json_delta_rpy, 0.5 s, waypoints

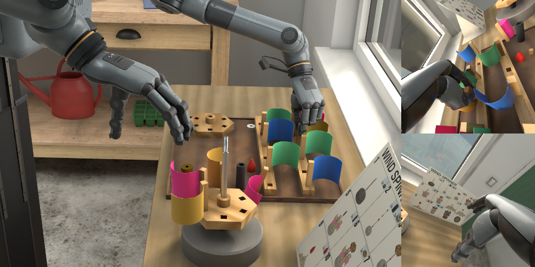R 466 -295 379, 22 1 -98, 97 6 22, 96, tips 17 -13 122, 29 106 123, 6 107 125, -18 107 121. L 578 385 80, 2 -6 -100, -68 73 -6, 0, tips 16 -35 123, 24 -56 125, 6 -44 64, -13 -41 57. Base. Camera 829 -1047 812, -31 83 -47, 93 36 2

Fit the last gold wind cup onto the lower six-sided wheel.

{"right": {"position": {"x": -0.8, "y": 0.1, "z": 0.2}, "thumb": {"thumb_x": 0.0, "thumb_y": 0.1, "thumb_z": 0.0}, "index": {"index_x": 0.0, "index_y": -0.1, "index_z": 0.0}, "middle": {"middle_x": 0.0, "middle_y": -0.1, "middle_z": 0.0}, "ring": {"ring_x": 0.0, "ring_y": -0.1, "ring_z": 0.0}}, "left": {"position": {"x": -0.6, "y": 0.1, "z": 21.7}, "rotation": {"roll": 0.1, "pitch": -0.1, "yaw": -0.1}, "thumb": {"thumb_x": 3.0, "thumb_y": -16.5, "thumb_z": -5.7}, "index": {"index_x": -2.0, "index_y": 19.0, "index_z": -9.0}, "middle": {"middle_x": 0.0, "middle_y": -1.0, "middle_z": -1.0}, "ring": {"ring_x": 0.0, "ring_y": -2.0, "ring_z": -1.0}}, "base": {"forward": -0.1, "left": 0.0, "turn_left": 0.0}}
